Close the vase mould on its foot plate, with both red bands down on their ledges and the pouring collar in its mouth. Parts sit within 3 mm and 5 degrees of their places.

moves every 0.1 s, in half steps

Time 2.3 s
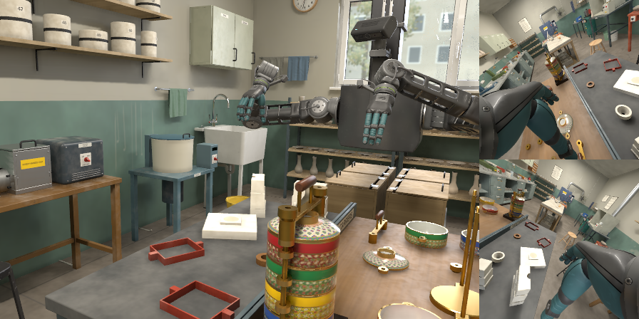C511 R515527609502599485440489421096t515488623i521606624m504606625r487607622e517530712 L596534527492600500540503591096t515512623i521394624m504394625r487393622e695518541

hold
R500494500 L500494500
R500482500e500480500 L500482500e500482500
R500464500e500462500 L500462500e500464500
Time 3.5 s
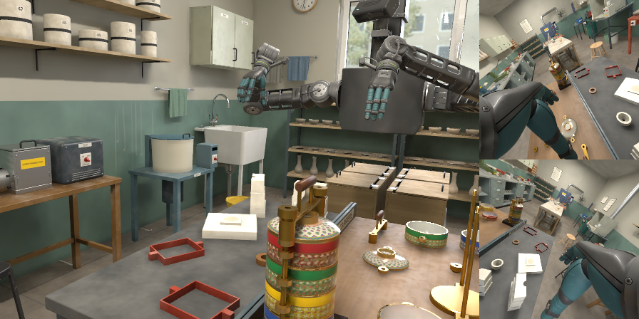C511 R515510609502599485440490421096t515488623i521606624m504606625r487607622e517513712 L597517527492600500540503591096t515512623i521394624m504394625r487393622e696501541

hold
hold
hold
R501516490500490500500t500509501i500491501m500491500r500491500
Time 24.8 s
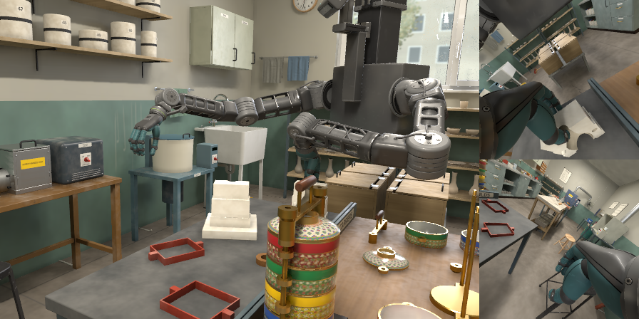C511 R421555577496599487451486414038t515520624i521573626m504573625r487574622e506522656 L563577562500600501459500409039t515480624i521426625m504427625r488426622e617537485

L500504500t500496500i500504500m500505500r500505500
Lt500496500i500504500m500505500r500505500
Lt500496500i500504500m500499500r500505500
Lt500496500i500504500m500498500r500505500
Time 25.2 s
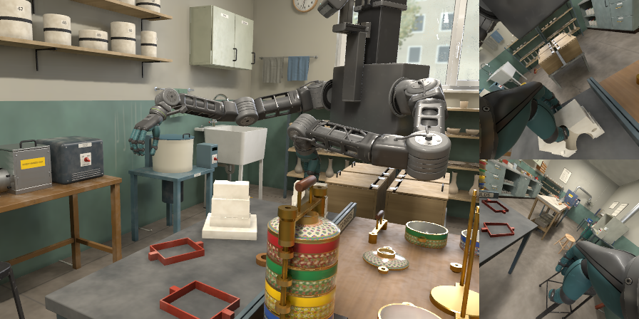C511 R421555577496599487451486414038t515520624i521573626m504573625r487574622e506522656 L563577562500600501459501409030t515476624i521430625m504431625r488432622e617537485

Lt500496500i500499500m500498500r500501500
Lt500494498i500503499m500503499r500502499
Lt501479494i500512497m500508498r500504499
Lt503467486i499521493m500511496r500507498
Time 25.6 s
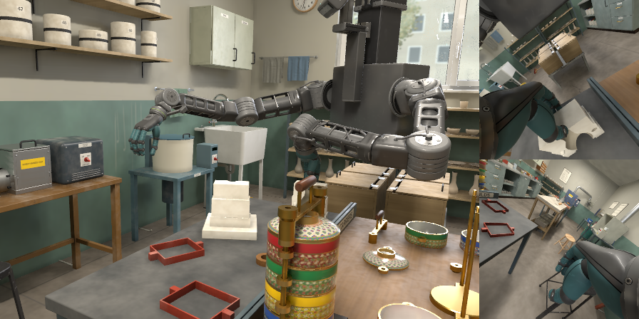C511 R421555577496599487451486414038t515520624i521573626m504573625r487574622e506522656 L563577562500600501459500409026t515473624i521432625m504432625r487433622e617537485

Lt504463484i499523492m500511496r501507498
Lt504463483i499523492m500511496r501507498
L496488498500498498500t504464484r501507498
L488470495
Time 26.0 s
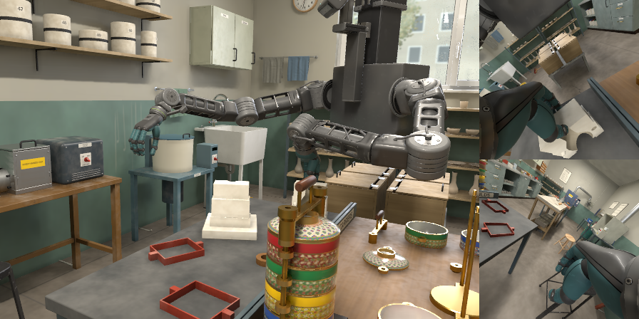C511 R421555577496599487451486414038t515520624i521573626m504573625r487574622e506522656 L563576562501600500460501408024t517472624i521432625m503433625r488434622e617537485

L465452491500498500500
L438442483500496502500
L418438477500490500500
L405442472500486500500e447468515
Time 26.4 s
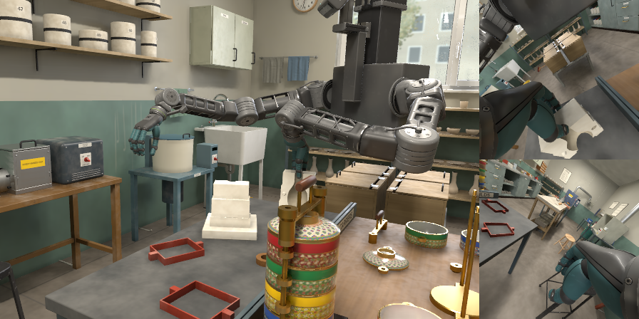C511 R421555577496599487451486414038t515520624i521573626m504573625r487574622e506522656 L550566558501600501464501407024t517472624i521432625m503433624r488435621e610533487

L399448471500484500500e443466519
L397452471500484502500e444468523
L397452473500484502500e440468529
L397454471500484500500t501464484m501510497e439464533
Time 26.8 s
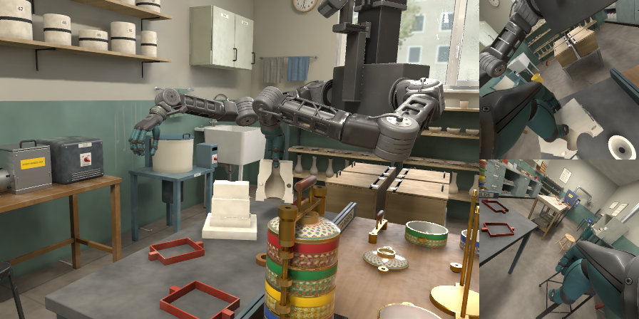C511 R421555577496599487451486414038t515520624i521573626m504573625r487574622e506522656 L529557552501600501475501403024t517472624i521432625m503433624r488435621e598527492

L395454471498484500500e439460537
L397454471498484502500e439458541
L397466471498484502500e440460549
L397490471500484502500e443464555
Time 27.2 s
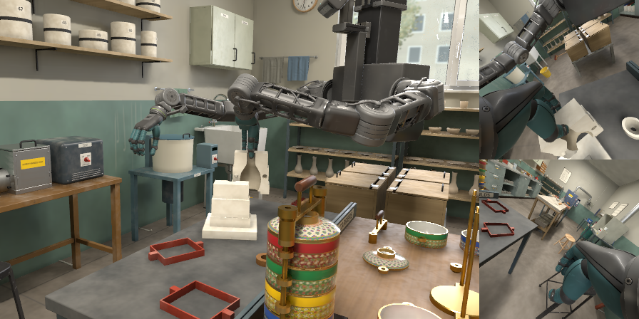C511 R421555577496599487451486414038t515520624i521573626m504573625r487574622e506522656 L509550546501600501486501401024t517472624i521432625m504433625r488435621e586519500

L412526476500486502500
L438562483
L469578491498496500500t500463483
L490572497
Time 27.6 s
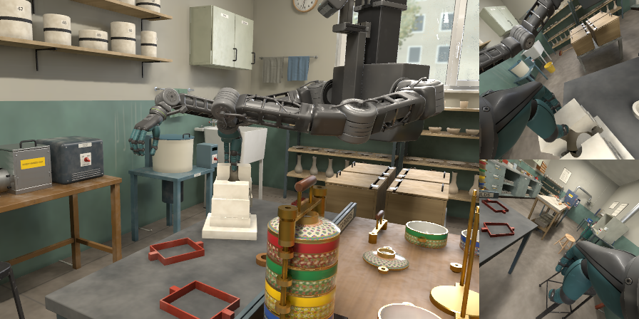C511 R422555577496599487451486414038t515520624i521573626m504573625r487574622e506522656 L498562543501600501491501400024t516472624i521432625m504433625r488435621e578519510

L496544500
L498518498
hold
L500498498
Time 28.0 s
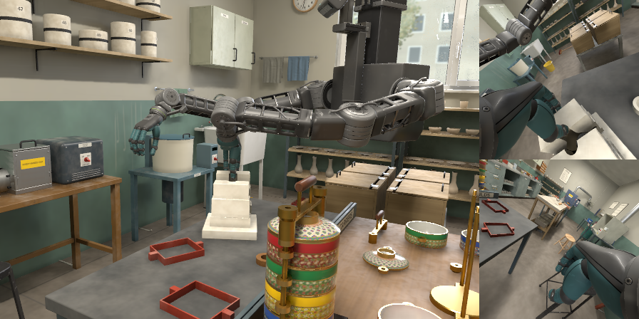C511 R421555577496599487451486414038t515520624i521573626m504573625r487574622e506522656 L497566543500600501491501400024t516472624i521432625m504433625r488435622e578521511

hold
hold
L498502500498502500500
L498508498498506500500
